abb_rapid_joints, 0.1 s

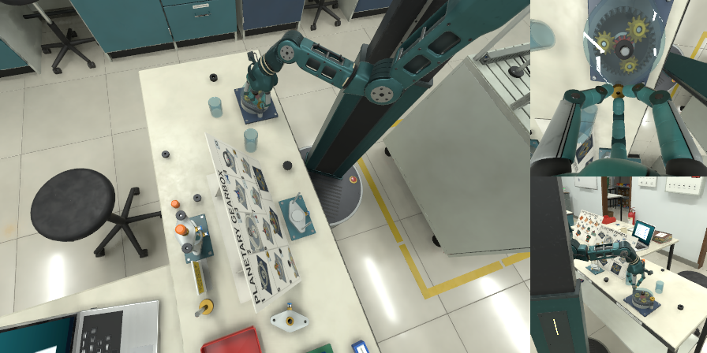R joints 98 6 92 14 -60 159, 47 -399 92, 1 0 -100, -18 98 0, 14, tips 0 -18 153, 14 8 152, -11 6 151. Torso joints 842. Base. Camera 595 -276 787, -37 -4 -93, -26 96 6
MoveAbsJ [98.0,6.1,91.9,13.5,-60.4,159.3], vmax, fine, tool0;
g_MoveTo 14.3;
Set_thumb [0.0,-17.9,153.3];
Set_index [13.7,7.9,152.4];
Set_middle [-11.0,6.4,150.9];
Set_torso [842.3];
Set_base [0.0,0.0,0.0];

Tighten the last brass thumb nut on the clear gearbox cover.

MoveAbsJ [98.6,6.0,92.8,16.1,-62.0,155.3], vmax, fine, tool0;
g_MoveTo 42.8;
Set_thumb [0.0,-26.4,152.1];
Set_index [22.4,13.1,152.4];
Set_middle [-34.0,19.1,155.1];
Set_base [0.1,0.0,0.0];
